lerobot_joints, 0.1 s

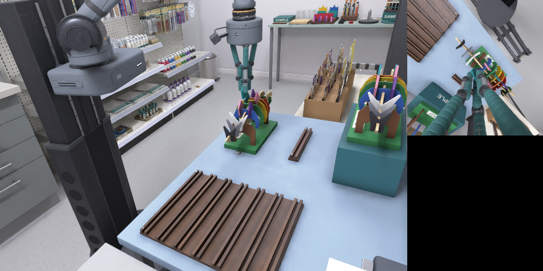R joints 53 -79 42 82 -18 66 -69, 539 67 1027, -1 0 -100, -97 23 1, 11. Torso joints 857. Base. Camera 696 -759 1342, -31 81 -49, 95 30 -9
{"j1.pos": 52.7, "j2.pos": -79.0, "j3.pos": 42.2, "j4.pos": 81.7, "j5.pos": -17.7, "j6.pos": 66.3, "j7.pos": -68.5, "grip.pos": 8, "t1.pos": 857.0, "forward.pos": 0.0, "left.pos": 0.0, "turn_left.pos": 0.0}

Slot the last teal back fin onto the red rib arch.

{"j1.pos": 45.1, "j2.pos": -75.0, "j3.pos": 43.5, "j4.pos": 76.3, "j5.pos": -19.2, "j6.pos": 71.0, "j7.pos": -66.5, "grip.pos": 0, "t1.pos": 857.0, "forward.pos": 0.0, "left.pos": 0.1, "turn_left.pos": 0.0}
